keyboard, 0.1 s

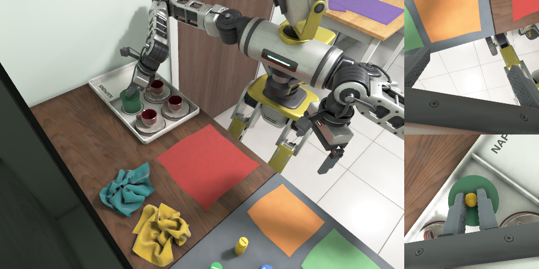R -235 663 761, -56 83 -1, -1 0 100, 17. L 306 528 408, 0 100 0, -21 0 98, 110. Base. Camera 750, 4 76 65, 100 -5 0

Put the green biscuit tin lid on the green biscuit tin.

R> f1 x5
